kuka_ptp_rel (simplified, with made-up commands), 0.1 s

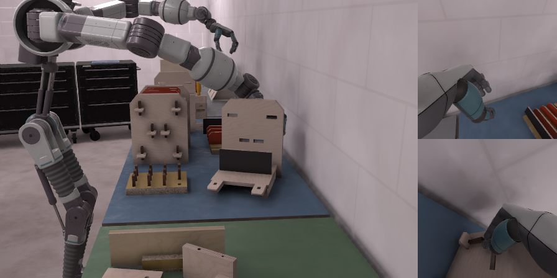R joints 99 33 -119 59 47 -66 64, 897 -474 127, -16 -52 -84, 91 -41 8, 0, tips 21 46 153, 24 71 155, 9 54 92. L joints 128 60 -122 85 117 -38 22, 811 356 416, -1 -47 -88, -100 2 -1, 42, tips 21 -27 153, 34 -89 154, 9 -89 154. Torso joints 543. Base. Camera 555 -2007 565, 6 96 -26, 100 -7 -1

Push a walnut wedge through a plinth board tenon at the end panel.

R: PTP_REL {A1 -0.21, A2 -0.91, A3 -0.62, A4 -0.60, A5 -1.15, A6 -1.16, A7 0.40}
R: SET_thumb({thumb_x -0.6, thumb_y 1.4, thumb_z 0.0})
R: SET_index({index_x -0.7, index_y -2.1, index_z 0.0})
L: PTP_REL {A1 0.04, A2 0.05, A3 -0.01, A4 0.06, A5 -0.03, A6 0.00, A7 0.02}
L: GRIP(42.2)
